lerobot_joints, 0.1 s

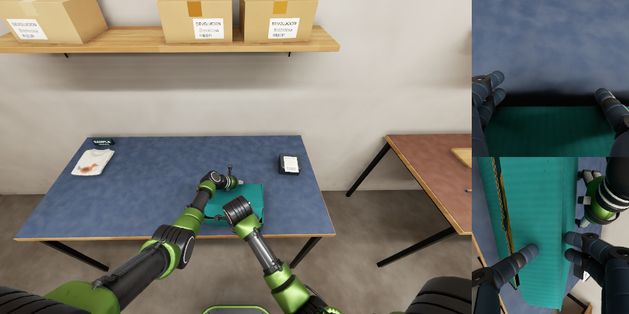R joints -34 1 105 -3 -102 33, 510 -3 168, 71 1 -71, 71 1 71, 30, tips 0 -23 142, 12 24 145, -12 24 145. L joints -12 29 45 53 -47 49, 735 26 73, 64 -6 -77, -15 -99 -5, 110, tips 0 64 145, 12 -63 146, -12 -63 147. Torso joints 749. Base. Head 0 48. Camera 112 0 953, 67 0 -74, 0 -100 0
{"right_j1.pos": -34.1, "right_j2.pos": 1.5, "right_j3.pos": 104.8, "right_j4.pos": -3.1, "right_j5.pos": -102.0, "right_j6.pos": 32.7, "right_grip.pos": 24, "right_thumb_x.pos": 0.0, "right_thumb_y.pos": -22.6, "right_thumb_z.pos": 142.2, "right_index_x.pos": 11.5, "right_index_y.pos": 24.4, "right_index_z.pos": 144.5, "right_middle_x.pos": -11.5, "right_middle_y.pos": 24.4, "right_middle_z.pos": 144.7, "left_j1.pos": -12.1, "left_j2.pos": 29.1, "left_j3.pos": 44.6, "left_j4.pos": 52.5, "left_j5.pos": -47.3, "left_j6.pos": 49.2, "left_grip.pos": 87, "left_thumb_x.pos": 0.0, "left_thumb_y.pos": 64.4, "left_thumb_z.pos": 145.4, "left_index_x.pos": 11.5, "left_index_y.pos": -62.5, "left_index_z.pos": 146.5, "left_middle_x.pos": -11.5, "left_middle_y.pos": -62.9, "left_middle_z.pos": 146.9, "t1.pos": 748.7, "forward.pos": 0.0, "left.pos": 0.0, "turn_left.pos": 0.0, "pan.pos": 0.0, "tilt.pos": 47.9}

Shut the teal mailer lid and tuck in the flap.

{"right_j1.pos": -33.7, "right_j2.pos": 1.6, "right_j3.pos": 102.7, "right_j4.pos": -3.1, "right_j5.pos": -100.0, "right_j6.pos": 32.3, "right_grip.pos": 33, "right_thumb_x.pos": 0.0, "right_thumb_y.pos": -30.9, "right_thumb_z.pos": 146.3, "right_index_x.pos": 11.5, "right_index_y.pos": 29.1, "right_index_z.pos": 147.1, "right_middle_x.pos": -11.5, "right_middle_y.pos": 29.0, "right_middle_z.pos": 147.2, "left_j1.pos": -12.1, "left_j2.pos": 29.2, "left_j3.pos": 44.4, "left_j4.pos": 52.4, "left_j5.pos": -47.3, "left_j6.pos": 49.0, "left_grip.pos": 87, "left_thumb_x.pos": 0.0, "left_thumb_y.pos": 64.2, "left_thumb_z.pos": 144.9, "left_index_x.pos": 11.5, "left_index_y.pos": -62.7, "left_index_z.pos": 147.1, "left_middle_x.pos": -11.5, "left_middle_y.pos": -63.1, "left_middle_z.pos": 146.4, "t1.pos": 748.6, "forward.pos": 0.1, "left.pos": 0.2, "turn_left.pos": 0.0, "pan.pos": 0.0, "tilt.pos": 47.9}
